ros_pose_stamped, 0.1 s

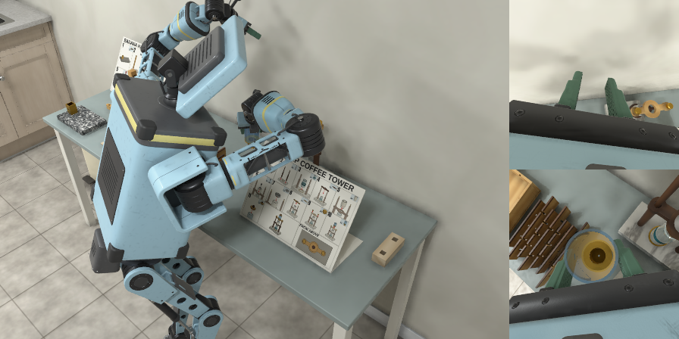R 398 158 266, 16 55 -82, 95 -30 -1, 57. L 532 409 522, 77 8 -63, 10 -99 0, 36. Base. Camera -181 -1178 1207, 32 72 -61, 91 -42 -3
right_pose: {position: {x: 0.3979, y: 0.1577, z: 0.2663}, orientation: {x: -0.769, y: -0.564, z: -0.240, w: 0.182}}
right_gripper: {position: 0.0575}
left_pose: {position: {x: 0.5324, y: 0.4093, z: 0.5218}, orientation: {x: -0.902, y: -0.047, z: -0.428, w: 0.021}}
left_gripper: {position: 0.0361}
base: {forward: 0.0000, left: 0.0000, turn_left: 0.000}

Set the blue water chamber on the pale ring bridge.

right_pose: {position: {x: 0.4377, y: 0.1385, z: 0.2911}, orientation: {x: -0.792, y: -0.527, z: -0.254, w: 0.174}}
right_gripper: {position: 0.0475}
left_pose: {position: {x: 0.5323, y: 0.4092, z: 0.5221}, orientation: {x: -0.902, y: -0.047, z: -0.428, w: 0.021}}
